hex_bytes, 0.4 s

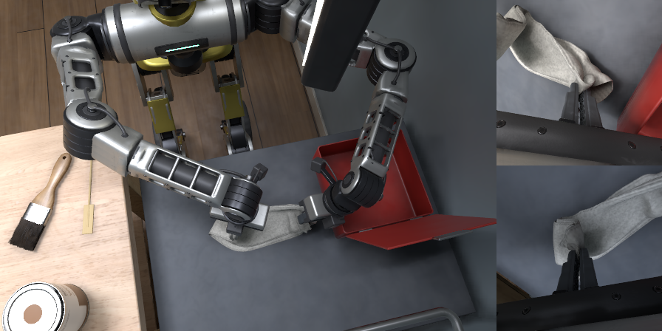R -8 858 160, -4 100 1, 97 4 -24, 5. L 147 883 169, -37 92 -10, 89 39 24, 5. Base. Camera 943, 2 95 32, 100 -2 0

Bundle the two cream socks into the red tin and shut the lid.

7FE97D9DF8208067BBFFF8047FD7FF8368067F9F50800800800
